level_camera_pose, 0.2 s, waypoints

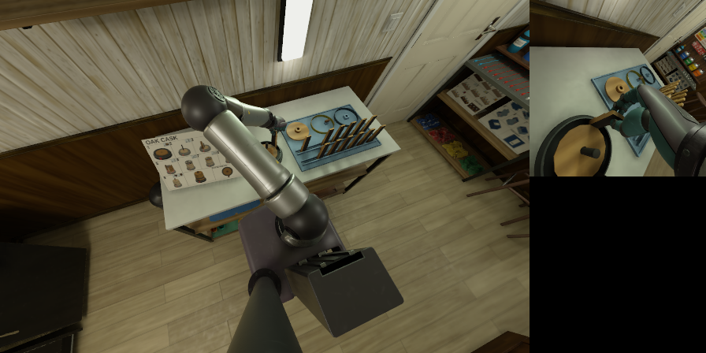R 54 747 623, 0 100 1, 64 -1 77, 7, tips 14 36 125, 24 58 125, 6 58 125, -10 42 57, -22 41 52. Base. Camera 919, 0 90 43, 100 0 0
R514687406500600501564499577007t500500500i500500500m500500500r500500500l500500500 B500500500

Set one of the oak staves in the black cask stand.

R514687406500600501564499577000t501501500i500499500m500499500l501499501
